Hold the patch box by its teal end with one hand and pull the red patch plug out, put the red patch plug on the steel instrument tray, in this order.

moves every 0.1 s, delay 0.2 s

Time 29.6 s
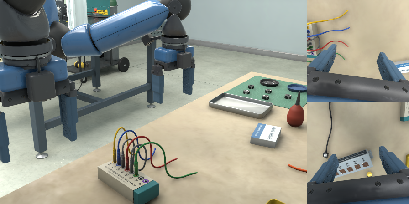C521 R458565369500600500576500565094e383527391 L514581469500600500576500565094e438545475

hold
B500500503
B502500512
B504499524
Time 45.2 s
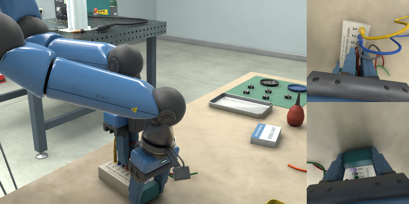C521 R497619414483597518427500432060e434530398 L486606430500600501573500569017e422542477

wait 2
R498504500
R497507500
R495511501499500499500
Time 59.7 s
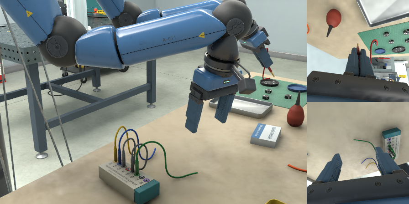C521 R530582427487598516419500441078e457535419 L595576533558579518470500595007e480537524

hold
hold
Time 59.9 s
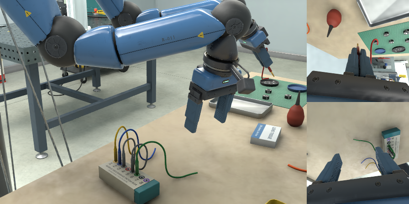C521 R528581426488598517419500441078e457535419 L593575533559579518470500595007e480537524

hold
hold
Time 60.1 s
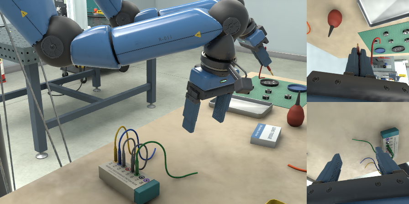C521 R528581426488598517419500441078e457535419 L593575532559579519470500595007e480537524

R499499500
hold
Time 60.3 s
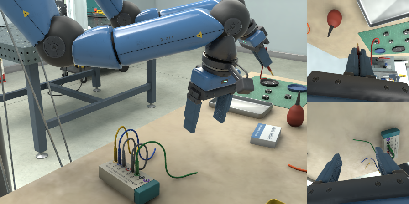C521 R529581426488598517419500441078e457535419 L594575533558579518470500595007e480537524

hold
hold
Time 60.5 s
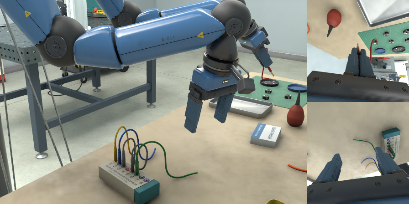C521 R529581427488598517419500441078e457535419 L594575533558579518469500595007e480537524

hold
L498506506500495500500
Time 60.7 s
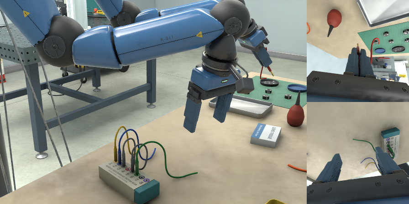C521 R529581426488598517419500441078e457535419 L593575533559579518470500595007e480537524

L495512512500489500500
L491521520500483500500
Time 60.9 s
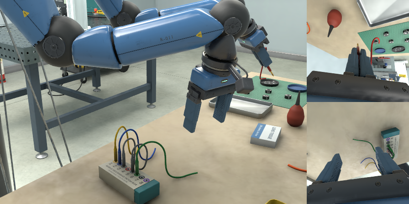C521 R529581426488598517419500441078e457535419 L593575533558579519469500595007e480537524

L488530525501478500500
L489535522501480500500
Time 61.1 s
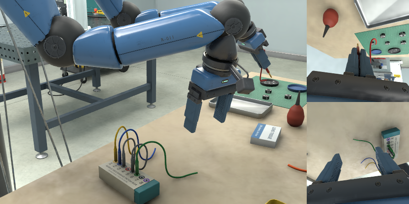C521 R529581427488598517419500441078e457535419 L592579536556579525459501591007e479537524

L493537515500486499500
L497538508500493500500
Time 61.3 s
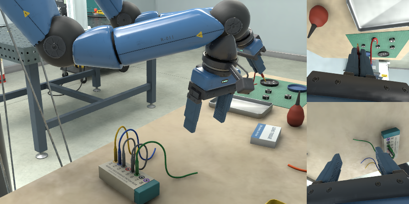C521 R529581426488598517419500441078e457535419 L589587542551579534444500583007e480537524

L498538502
L498534498
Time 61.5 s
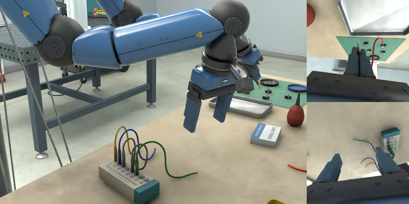C521 R529581426488598517419500441078e457535419 L588593544548579538438500578007e481536524

L497531497
L495524496
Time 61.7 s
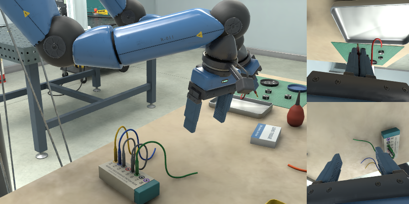C521 R529581427488598517419500441078e457535419 L588601545547579539436500577007e483535524

L494517495
L493515496
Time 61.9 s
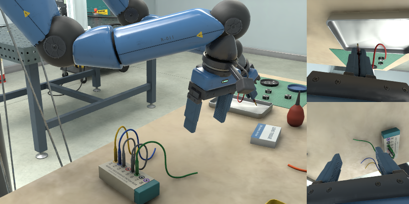C521 R529581427488598517419500441078e457535419 L588610544547579539436500577007e486533524

L495513497
L497510498
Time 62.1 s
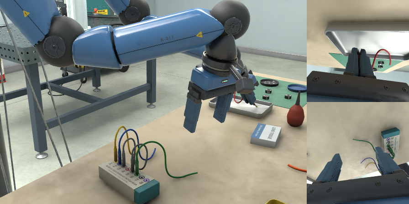C521 R529581426488598517419500441078e457535419 L586612543548579539437500577007e486533523

L498506499
L499503500
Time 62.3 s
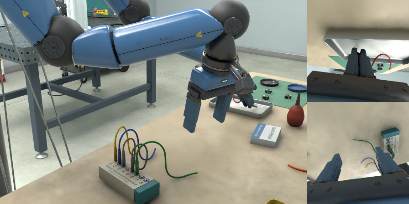C521 R529581426488598517419500441078e457535419 L585616542548578539437500577007e487532523

hold
L500500500
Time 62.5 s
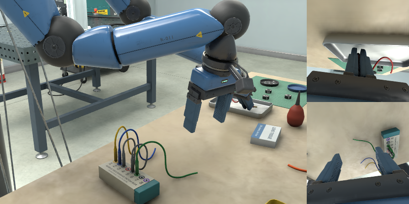C521 R529581426488598517419500441078e457535419 L585616542548578539437500577007e487532523

hold
hold
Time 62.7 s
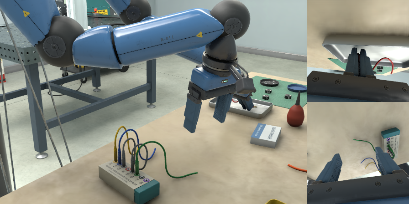C521 R529581426488598517419500441078e457535419 L585617542548579539437500577007e487532523

hold
hold
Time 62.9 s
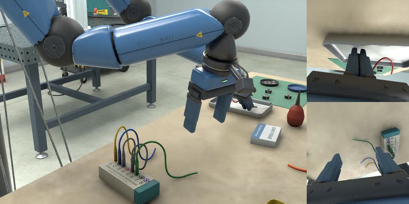C521 R529581427488598517419500441078e457535419 L585617542548579539437500577007e487532523

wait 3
L500500500500500500515
hold
hold
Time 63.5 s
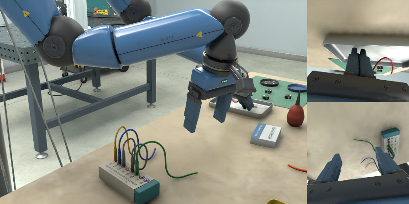C521 R529581426488598517419500441078e457535419 L585617542548579539437500577007e487532523

L500500500
hold
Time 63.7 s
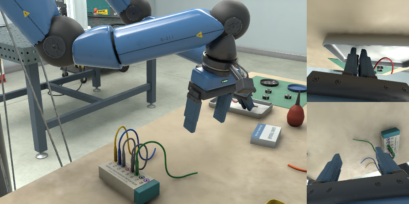C521 R529581426488598517419500441078e457535419 L585617542548579539437500577022e487532523

L499497499
L497494498
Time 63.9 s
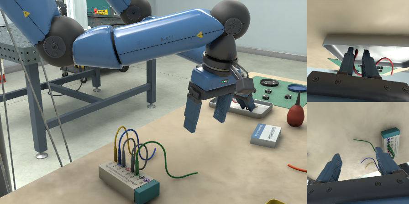C521 R529581427488598517419500441078e457535419 L585617542548579539437500577022e487532523

L493489494
L488483491
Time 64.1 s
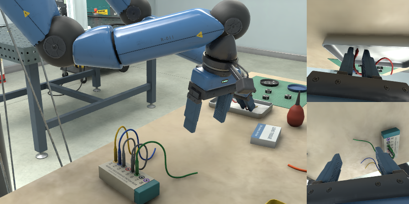C521 R529581427488598517419500441078e457535419 L585616542548579539437500577022e485533523

L484477487
L480471485
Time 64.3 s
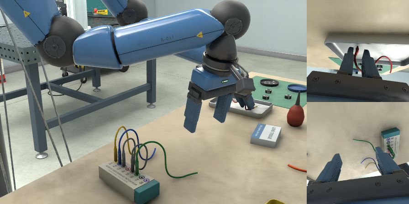C521 R529581427488598517419500441078e457535419 L583613540548579539437500577022e479537522

L480464484
L483458486
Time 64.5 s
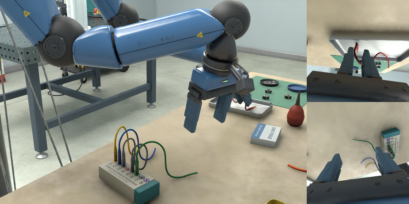C521 R529581427488598517419500441078e457535419 L580609538548579539437500577022e476539522

L488463490
L492474494
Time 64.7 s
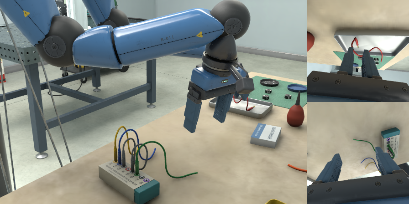C521 R529581426488598517419500441078e457535419 L574599534548579539437500577022e466544521

L496486497
L499495499
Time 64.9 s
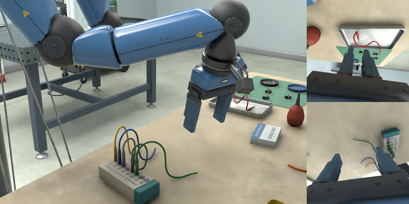C521 R529581426488598517419500441078e457535419 L572593532548579539437500577022e465544520

hold
hold
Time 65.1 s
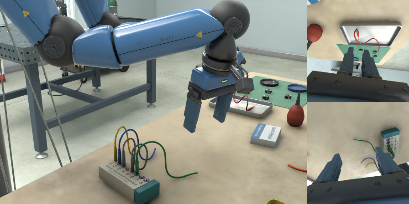C521 R529581426488598517419500441078e457535419 L571590531548579539437500577022e464545520

hold
hold
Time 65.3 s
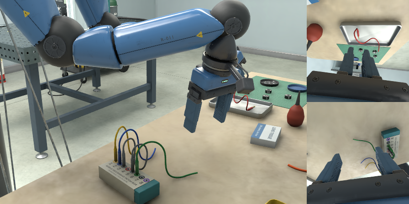C521 R529581427488598517419500441078e457535419 L571589531548579539437500577022e464545520

L500499501
hold
L501499501
hold
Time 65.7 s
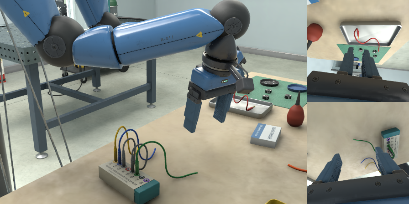C521 R529581426488598517419500441078e457535419 L571589531548579539437500577022e464545520

hold
hold
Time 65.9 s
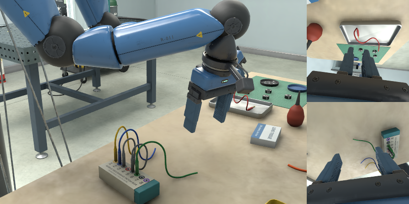C521 R529581427488598517419500441078e457535419 L572589531548579539437500577022e464545520

hold
hold
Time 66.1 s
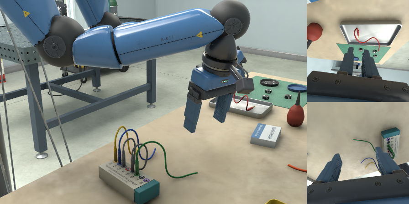C521 R529581427488598517419500441078e457535419 L572589532548579539437500577022e465545520

hold
hold
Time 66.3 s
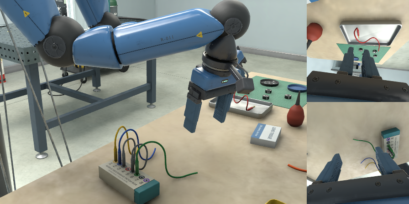C521 R529581427488598517419500441078e457535419 L572589531548579539437500577022e465545520

hold
hold
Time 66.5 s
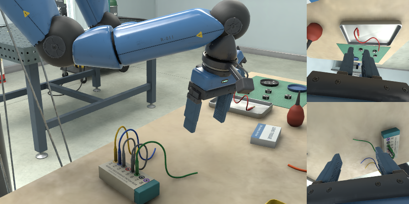C521 R529581427488598517419500441078e457535419 L572589531548579539437500577022e465545520

hold
hold
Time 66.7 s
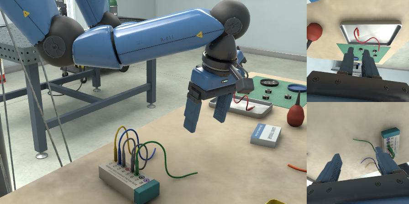C521 R529581427488598517419500441078e457535419 L572589531548579539437500577022e465545520

done
